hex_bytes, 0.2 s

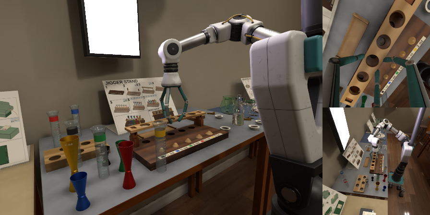R 42 211 716, 1 100 -1, 59 -1 -80, 55, tips 0 -46 199, 22 17 198, -23 16 198. Base. Camera 308, -1 21 98, 100 3 0

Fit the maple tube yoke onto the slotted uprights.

7FE803841800800800C61800800800800800800800800800800800800
